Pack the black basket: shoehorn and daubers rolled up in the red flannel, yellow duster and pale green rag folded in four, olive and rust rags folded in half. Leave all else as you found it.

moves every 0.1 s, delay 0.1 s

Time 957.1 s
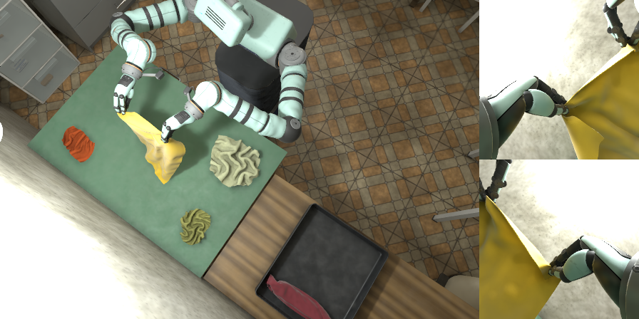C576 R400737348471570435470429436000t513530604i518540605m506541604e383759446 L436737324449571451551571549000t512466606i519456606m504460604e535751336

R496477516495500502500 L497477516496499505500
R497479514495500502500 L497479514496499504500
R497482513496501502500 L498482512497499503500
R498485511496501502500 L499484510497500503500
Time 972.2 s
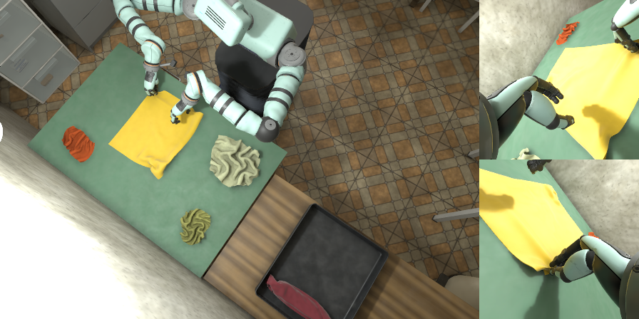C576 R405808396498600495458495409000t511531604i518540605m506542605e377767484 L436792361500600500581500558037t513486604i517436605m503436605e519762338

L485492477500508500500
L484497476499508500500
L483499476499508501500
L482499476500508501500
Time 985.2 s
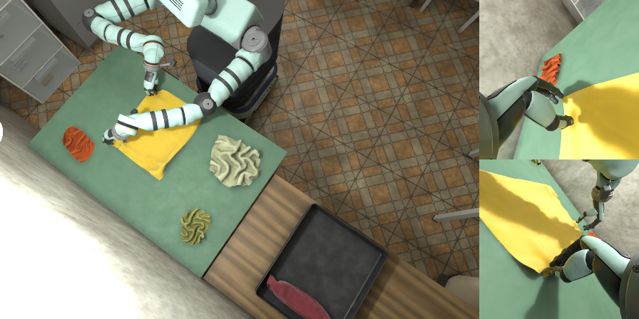C576 R405808397498600495458495409000t511531604i518540605m506542605e351770457 L371805342497600490600502497042t511488604i518433606m503434605e463775370

L501499500496509498500
L501499499495509500500i500501499
L502500499496509501500t501499501m500500501
L502500500496509501500
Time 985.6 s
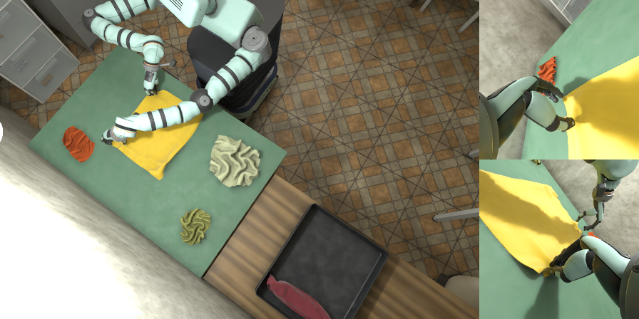C576 R405808397498600495458495409000t511531604i518540605m506542605e351770457 L371805340497599485599501483043t512489604i518434605m503433605e460773372

L502500500496509501500
L502501500496509501500
L502501501497510501500
L502501501497510501500
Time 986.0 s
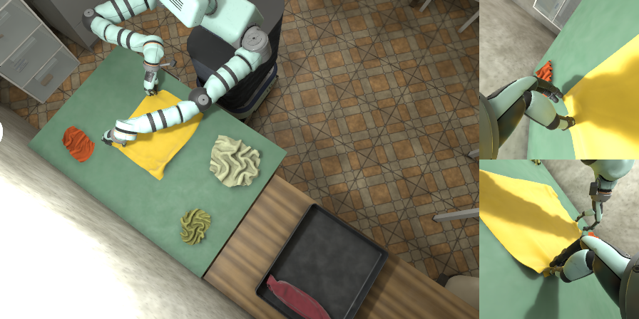C576 R405808397498600495458495409000t511531604i518540605m506542605e351770457 L370806339493598480595501469042t513488605i518434605m503433606e458772374

L503501501496508501500
L503500502498505500500
hold
hold
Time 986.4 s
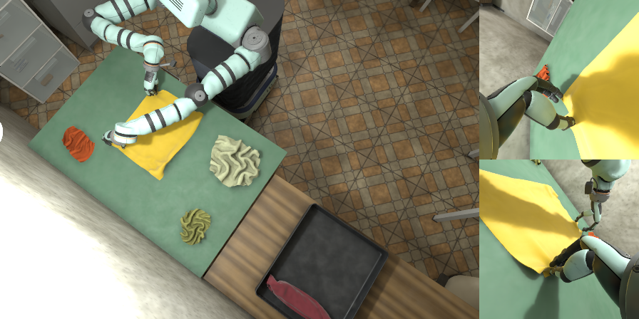C576 R405808397498600495458495409000t511531604i518540605m506542605e351770457 L370807339491597478592500461042t513488605i518434605m503433606e455770377

hold
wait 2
L504501503
L504504503
L504505502
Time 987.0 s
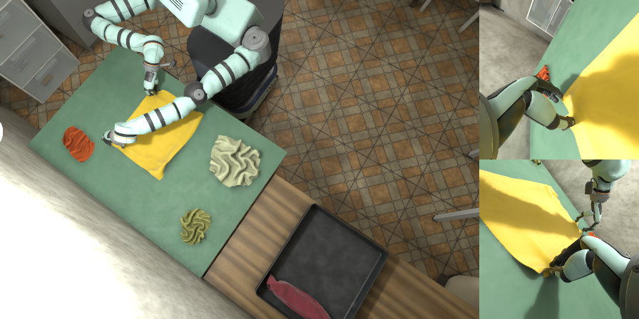C576 R405808397498600495458495409000t511531604i518540605m506542605e351770457 L370808339491597478592500461042t513488605i518434605m503433606e455770377

L504505502
L504504503
L505503503
L505502503
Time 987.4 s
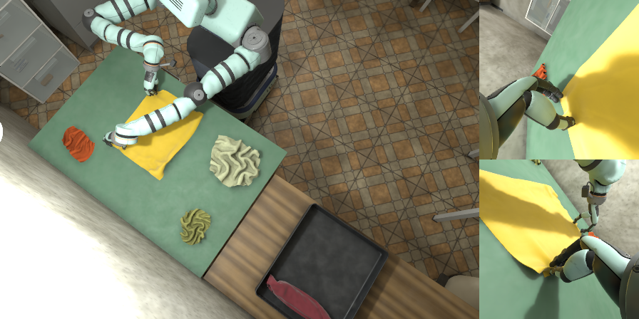C576 R405808397498600495458495409000t511531604i518540605m506542605e351770457 L370810339491597478592500461042t513488605i518434605m503433606e455772377

hold
hold
L505501502t500497500i501502501m500503500
L506501502t500495500i500504501m500505500
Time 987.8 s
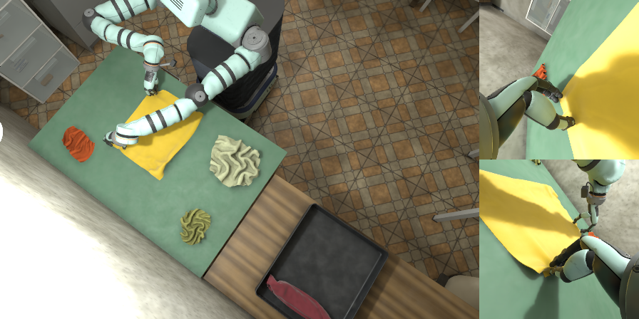C576 R405808397498600495458495409000t511531604i518540605m506542605e351770457 L370810339490597478592500461042t512488605i517433605m503433606e456772376

L507502501m500505500
L507502500t500495500i501505500m500506500
L507502500t500495500i501505500m500506500
L507502500t500495500m500506500
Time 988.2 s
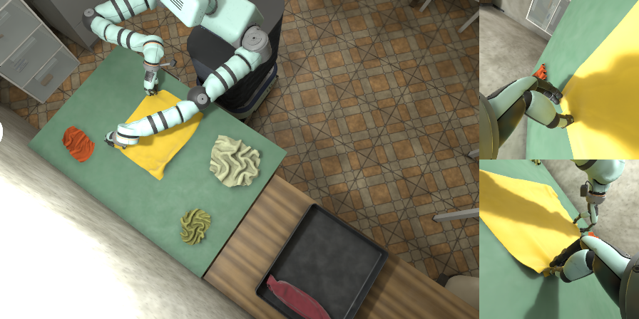C576 R405808397498600495458495409000t511531604i518540605m506542605e351770457 L371810339490597478592501461034t512483605i517432606m503440606e458774374

L507502500t500495500m500506500
L507502500t500495500i501505500m500506500
L507502500t500495500m500506500
L507502500499500499500t500495500m500506500
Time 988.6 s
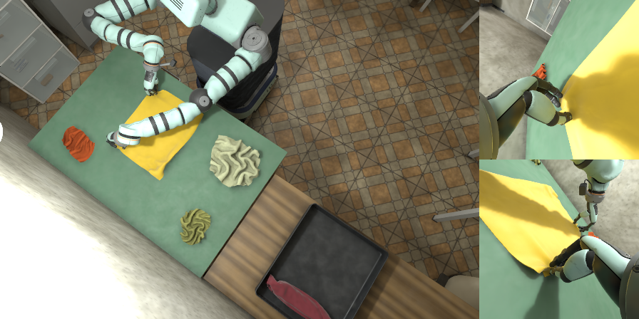C576 R405808397498600495458495409000t511531604i518540605m506542605e351770457 L372810338490597478592501461025t512477605i517432606m503447606e460776372

L507502499t500495500m500506500
Lt500495499i501500499m500506499
L505502500t500495499i501499499m500506499
L505502500t500495500m500506500
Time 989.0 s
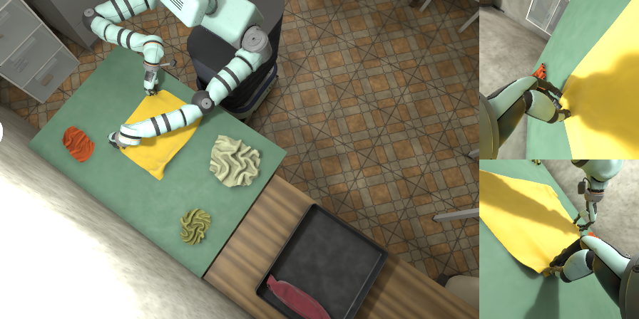C576 R405808397498600495458495409000t511531604i518540605m506542605e351770457 L373810338490597478592501461017t512472605i517430605m503454605e461777371

Lm500505500
Lt500497500i500501500m500505500
Lt500495500
hold
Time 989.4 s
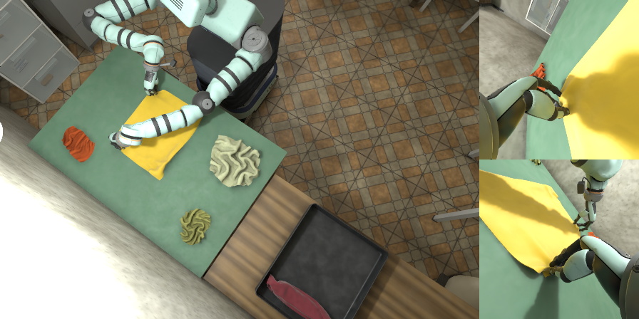C576 R405808397498600495458495409000t511531604i518540605m506542605e351770457 L373810338490597478592500461012t512468605i517428605m503459606e462777371

Lt500494500m501503499
L502501501t501491497i500506500m501505497
Lt503478490i500515499m502510495
L502500501t505467481i500523496m502514491
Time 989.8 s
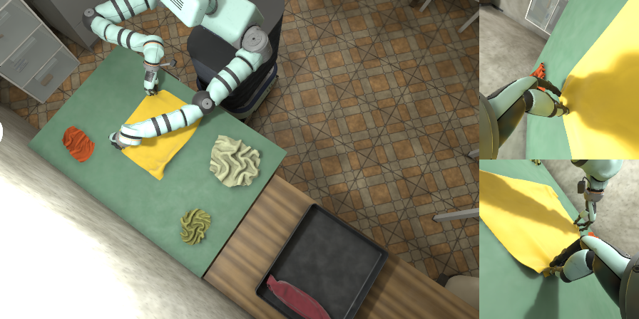C576 R405808397498600495458495409000t511531604i518540605m506542605e351770457 L374810338491597478592500461008t512466605i517431605m503459607e461777371

Lt505468480i500522495m503514491
L503499501t502481487m502508495
hold
L503498502m500501500
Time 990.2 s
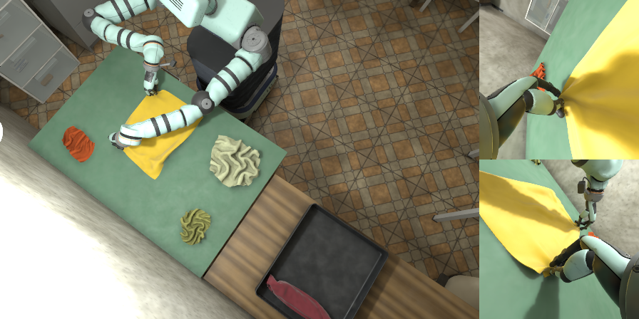C576 R405808397498600495458495409000t511531604i518540605m506542605e351770457 L373810338491597478592500461000t515450599i517439604m505472599e461777371

L503497502
hold
L503496502
L503495502
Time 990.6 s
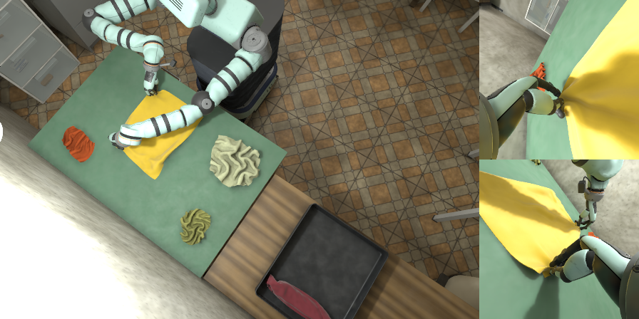C576 R405808397498600495458495409000t511531604i518540605m506542605e351770457 L373809338491597478592500461000t515449599i518439604m505472599e461776371

L502494502
L502493502
L503492502
hold
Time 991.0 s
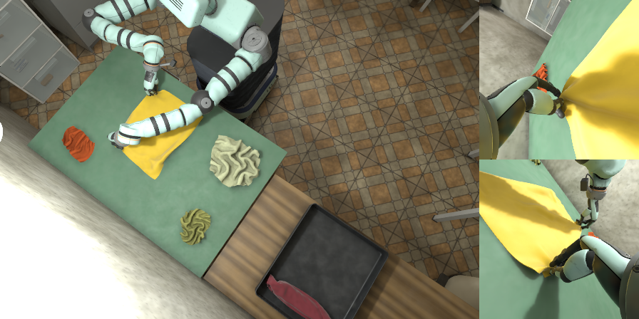C576 R405808397498600495458495409000t511531604i518540605m506542605e351770457 L373807338491597478592500461000t515449599i518439604m505472599e461775371

hold
hold
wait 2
L503498503
hold
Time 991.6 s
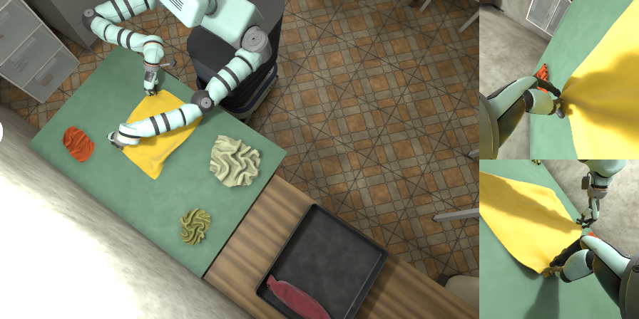C576 R405808397498600495458495409000t511531604i518540605m506542605e351770457 L373807338491597478592500461000t515449599i518439604m505472599e461775371

hold
L503499502
hold
hold
L503498502
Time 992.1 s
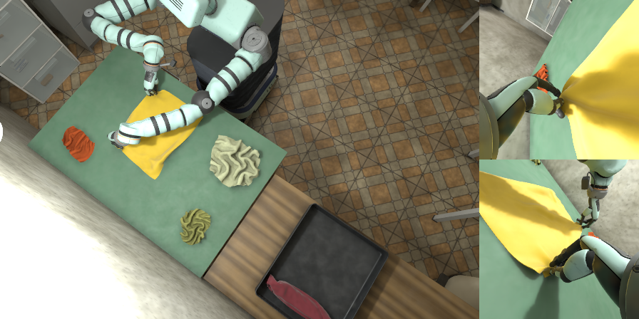C576 R405808397498600495458495409000t511531604i518540605m506542605e351770457 L374807338491597478592500461000t515449599i518439604m505472599e461775371

hold
R500498502 L501498503
R496498504501499500500 L498499506499499501500
R493499507 L496499509498499501500
R492499508501499500500 L495498509498499501500
R492498508501499499500 L493498510498498501500
